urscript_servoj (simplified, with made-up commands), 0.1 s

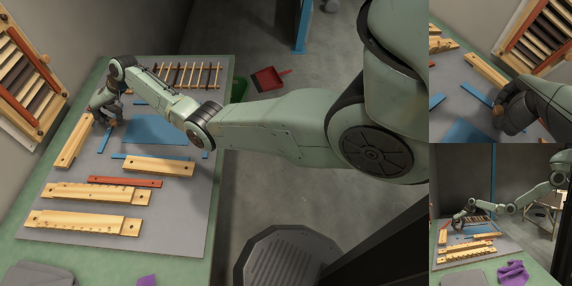R joints 11 46 54 23 -68 -38, 840 -50 56, 3 1 -100, 91 42 3, 22, tips 20 36 148, 31 78 150, 8 77 150, -14 48 76. Torso joints 603. Base. Camera 134 249 746, 37 -45 -81, -85 -52 -10
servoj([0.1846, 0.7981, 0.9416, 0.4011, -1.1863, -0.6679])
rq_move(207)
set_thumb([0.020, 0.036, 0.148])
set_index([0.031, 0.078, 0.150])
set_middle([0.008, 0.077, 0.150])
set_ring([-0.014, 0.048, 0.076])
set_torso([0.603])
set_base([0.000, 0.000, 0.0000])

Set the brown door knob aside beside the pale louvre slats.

servoj([0.2044, 0.7967, 1.0479, 0.3975, -1.2918, -0.6426])
rq_move(241)
set_thumb([0.021, 0.047, 0.146])
set_index([0.030, 0.072, 0.149])
set_middle([0.008, 0.072, 0.148])
set_ring([-0.014, 0.048, 0.074])
